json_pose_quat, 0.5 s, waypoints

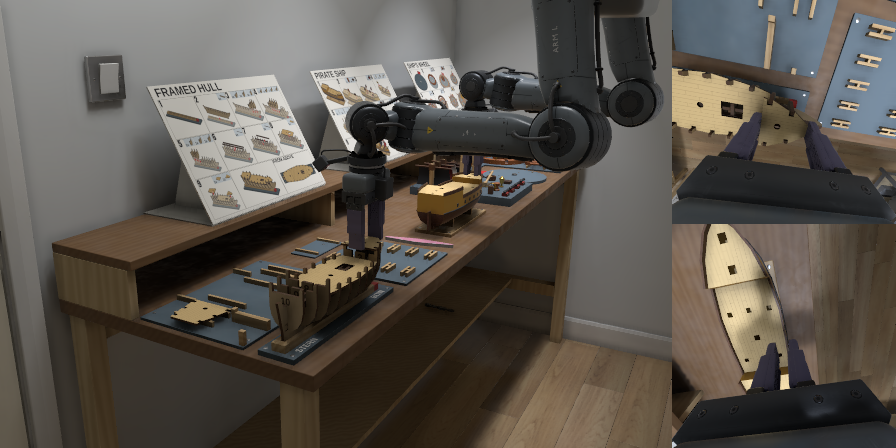R 302 -271 942, 0 1 -100, -100 1 0, 16. L 311 283 917, 0 1 -100, -2 -100 -1, 61. Base. Camera -215 1296 1277, 48 -83 -28, -86 -50 -1
{"right": {"position": [0.302, -0.271, 0.942], "rotation": [0.002, -0.704, 0.710, 0.002], "gripper": 0.016}, "left": {"position": [0.311, 0.283, 0.917], "rotation": [0.004, -1.000, 0.009, 0.002], "gripper": 0.061}, "base": [0.000, 0.000, 0.000]}

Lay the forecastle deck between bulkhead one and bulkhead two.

{"left": {"position": [0.312, 0.283, 0.908], "rotation": [0.004, -1.000, 0.006, 0.002], "gripper": 0.051}}
